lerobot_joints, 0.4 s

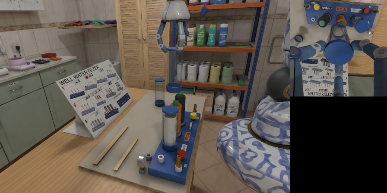R joints 2 -2 -1 97 0 85 -67, 407 -20 1195, 0 0 -100, 44 90 0, 50, tips 0 -34 146, 29 17 146, -27 16 146. Torso joints 541. Base. Camera 259 619 1308, 35 -84 -41, -93 -37 -4
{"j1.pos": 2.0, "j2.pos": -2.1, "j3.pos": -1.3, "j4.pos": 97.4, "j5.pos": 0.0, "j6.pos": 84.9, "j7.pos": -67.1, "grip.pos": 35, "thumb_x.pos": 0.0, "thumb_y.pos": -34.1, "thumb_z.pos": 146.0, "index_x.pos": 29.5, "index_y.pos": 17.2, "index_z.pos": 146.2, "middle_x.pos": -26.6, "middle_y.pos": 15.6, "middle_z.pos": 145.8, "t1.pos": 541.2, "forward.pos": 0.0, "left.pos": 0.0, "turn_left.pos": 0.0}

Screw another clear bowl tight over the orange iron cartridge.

{"j1.pos": 1.0, "j2.pos": -3.9, "j3.pos": -0.4, "j4.pos": 103.8, "j5.pos": 0.1, "j6.pos": 80.4, "j7.pos": -71.1, "grip.pos": 25, "thumb_x.pos": 0.0, "thumb_y.pos": -18.2, "thumb_z.pos": 140.3, "index_x.pos": 8.2, "index_y.pos": 4.3, "index_z.pos": 137.4, "middle_x.pos": -7.4, "middle_y.pos": 4.1, "middle_z.pos": 137.2, "t1.pos": 541.3, "forward.pos": 0.0, "left.pos": 0.1, "turn_left.pos": 0.0}
